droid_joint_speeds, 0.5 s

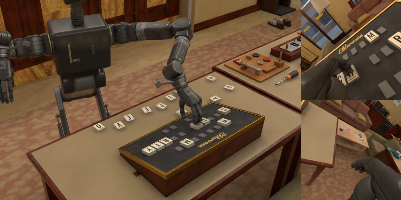R joints 124 88 -82 131 -95 93 -130, 363 -361 216, 0 0 -100, 99 -15 0, 96, tips 15 -12 123, 21 106 124, 4 106 125, -13 107 122, -28 104 102. L joints 115 51 -118 92 54 -55 76, 637 329 84, 18 5 -98, -94 -30 -19, 63, tips 15 -6 124, 23 -84 125, 5 -84 124, -10 -41 66, -21 -39 59. Torso joints 207. Base. Camera 1721 -275 996, -78 30 -55, 36 93 0

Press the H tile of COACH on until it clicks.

[0.02, 0.03, 0.02, 0.02, 0.02, 0.01, -0.01, 0.00, 0.000, 0.000, 0.000, 0.000, 0.000, 0.000, 0.000, 0.000, 0.000, 0.000, 0.000, 0.000, 0.000, 0.000, 0.000, 0.27, 0.12, -0.02, 0.28, 0.09, -0.38, 0.21, 0.26, 0.000, 0.000, 0.000, 0.001, -0.003, 0.001, 0.002, -0.006, 0.002, 0.000, 0.000, 0.000, 0.000, 0.000, 0.000, -0.001, 0.001, 0.000, -0.003]
